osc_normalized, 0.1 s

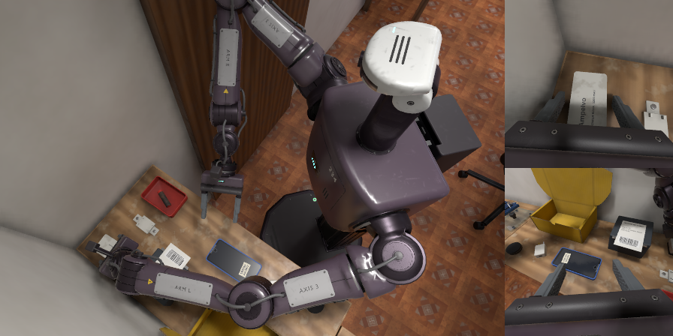R 403 -1 156, 29 76 -58, 93 -36 1, 78. L 749 -9 25, 46 -42 -78, -68 -73 0, 78. Base. Camera 370 245 1024, -9 -39 -92, -97 23 0

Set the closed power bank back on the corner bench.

[0.000, 0.000, 0.000, 0.000, 0.000, 0.000, -0.41, -0.007, 0.004, 0.005, 0.000, 0.000, 0.000, -0.42, 0.000, 0.000, 0.000]
